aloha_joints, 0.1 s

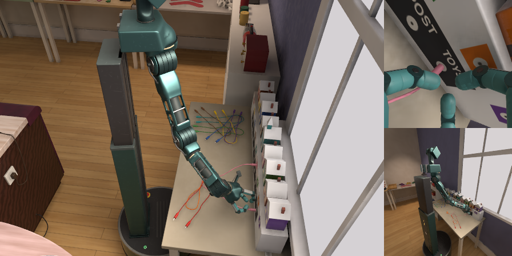R joints 59 23 54 41 -90 -8, 455 -328 96, 75 -15 -64, 15 -91 38, 21, tips 0 -19 136, 16 9 136, -16 9 136. Torso joints 796. Base. Camera 105 -1119 1309, 7 74 -67, 100 -8 2
[1.037, 0.409, 0.949, 0.712, -1.574, -0.141, 0.14, 0.000, -0.019, 0.136, 0.016, 0.009, 0.136, -0.016, 0.009, 0.136, 0.796, 0.000, 0.000, 0.000]

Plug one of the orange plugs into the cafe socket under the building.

[1.036, 0.408, 0.951, 0.712, -1.575, -0.139, 0.14, 0.000, -0.019, 0.136, 0.016, 0.009, 0.136, -0.016, 0.010, 0.137, 0.820, 0.000, 0.000, 0.000]
